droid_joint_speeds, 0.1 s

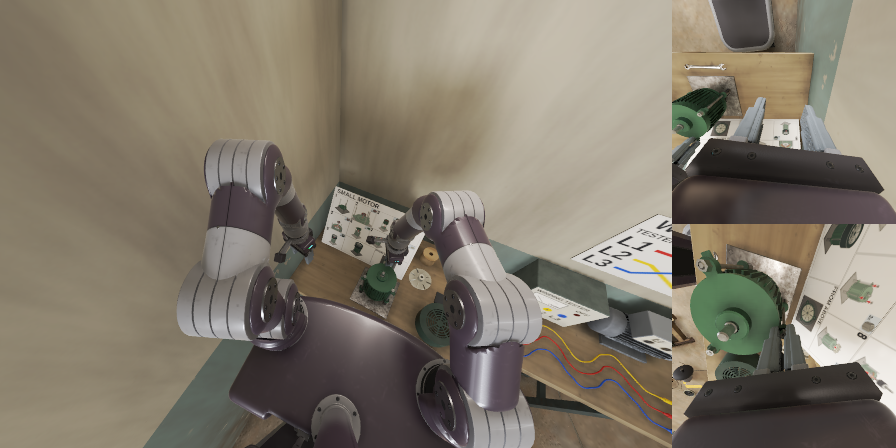R joints -25 46 31 83 0 20 95, 427 -19 188, 0 0 -100, 94 34 0, 9. L joints 18 -10 63 110 0 18 -34, 284 264 298, 0 0 -100, 28 96 0, 50. Torso joints 941. Base. Camera 8 28 986, 52 22 -83, 38 -92 0

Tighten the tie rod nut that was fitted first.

[0.00, 0.00, 0.00, 0.00, 0.00, 0.00, 0.00, 1.00, 0.00, 0.00, 0.00, 0.00, 0.00, 0.00, 0.00, 0.46, 0.000, 0.000, 0.000, 0.00]
